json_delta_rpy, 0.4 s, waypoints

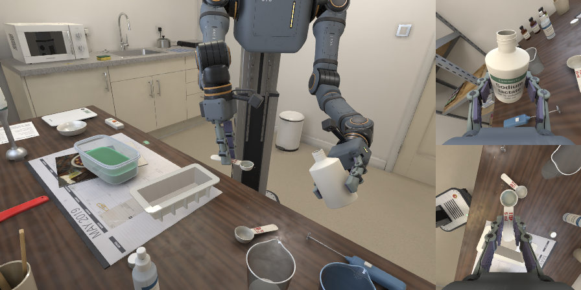R 605 -193 193, 14 18 -97, 89 -46 5, 20. L 728 20 185, 79 -58 -20, -55 -53 -65, 62. Camera 1157 -243 501, -89 4 -45, 3 100 2

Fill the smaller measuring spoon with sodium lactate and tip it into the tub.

{"right": {"position": {"x": -30.7, "y": -85.8, "z": -18.4}, "rotation": {"roll": -0.9, "pitch": 0.0, "yaw": 10.7}, "grip": 0.11}, "left": {"position": {"x": -10.8, "y": -1.8, "z": -11.6}, "rotation": {"roll": -8.9, "pitch": 9.4, "yaw": 1.0}, "grip": 0.52}}
